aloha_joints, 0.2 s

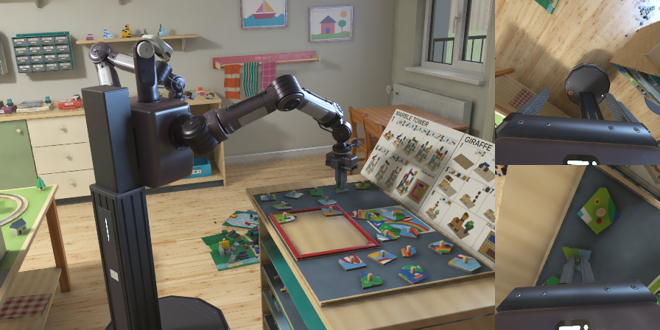R joints -54 138 22 73 -55 36 -60, 551 -456 33, 0 0 -100, -6 -100 0, 11. L joints 162 43 -117 142 -65 51 -172, 283 138 205, 0 0 -100, 0 -100 0, 110. Torso joints 585. Base. Camera -858 -1286 667, 70 64 -32, 67 -74 -4
[2.826, 0.753, -2.035, 2.470, -1.130, 0.889, -3.005, 1.00, -0.949, 2.409, 0.376, 1.271, -0.955, 0.636, -1.042, 0.10, 0.585, 0.000, 0.000, 0.000]

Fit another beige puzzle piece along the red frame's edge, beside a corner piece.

[2.827, 0.754, -2.034, 2.472, -1.130, 0.889, -3.004, 1.00, -0.893, 2.416, 0.356, 1.285, -0.987, 0.662, -1.064, 0.00, 0.585, 0.000, 0.000, 0.000]
